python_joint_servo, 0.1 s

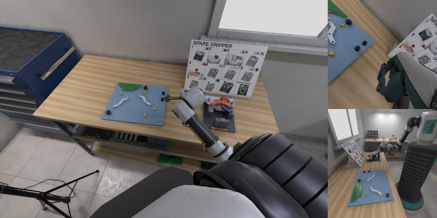R joints -5 24 115 -1 -74 40, 419 -380 887, 7 -3 -100, 87 -49 8, 0, tips 18 36 106, 19 53 108, 7 45 63, -10 42 56, -22 42 51. Torso joints 400. Base. Head -31 53. Camera 58 -43 1494, 51 -31 -80, -52 -85 0
arm.servo_j([-0.096, 0.422, 2.004, -0.018, -1.295, 0.697])
arm.gripper.move(0.000)
arm.move_thumb(0.018, 0.036, 0.106)
arm.move_index(0.019, 0.053, 0.108)
arm.move_middle(0.007, 0.045, 0.063)
arm.move_ring(-0.010, 0.042, 0.056)
arm.move_little(-0.022, 0.042, 0.051)
torso.move(0.400)
base.move(0.000, 0.000, 0.000)
head.move(-0.548, 0.922)

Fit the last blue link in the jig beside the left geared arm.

arm.servo_j([-0.133, 0.482, 2.014, -0.131, -1.443, 1.003])
arm.move_thumb(0.018, 0.041, 0.104)
arm.move_index(0.020, 0.048, 0.105)
arm.move_ring(-0.010, 0.043, 0.056)
arm.move_little(-0.021, 0.041, 0.051)
head.move(-0.547, 0.922)
